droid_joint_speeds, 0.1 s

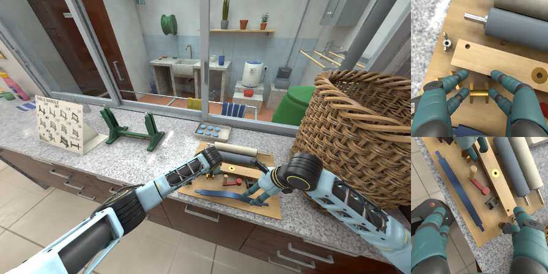R joints 16 55 -23 139 50 -93 92, 413 -202 159, 38 14 -91, 73 -66 20, 112, tips 19 -66 131, 19 66 131, -19 66 131, -19 -66 131. L joints 50 1 -64 70 23 -81 148, 565 -33 46, 42 0 -91, -1 -100 0, 37, tips 19 27 131, 19 -27 131, -19 -27 131, -19 24 131. Torso joints 840. Base. Camera 139 -3 629, 76 -1 -65, -2 -100 0

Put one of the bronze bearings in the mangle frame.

[0.00, 0.00, 0.00, 0.00, 0.00, 0.00, 0.00, 0.00, 0.000, 0.000, 0.000, 0.000, 0.000, 0.000, 0.000, 0.000, 0.000, 0.000, 0.000, 0.000, 0.00, 0.00, 0.00, 0.00, 0.00, 0.00, 0.00, 0.76, 0.000, -0.022, 0.000, 0.000, 0.013, 0.000, 0.000, 0.013, 0.000, 0.000, -0.012, 0.000, 0.000, 0.000, 0.000, 0.00]
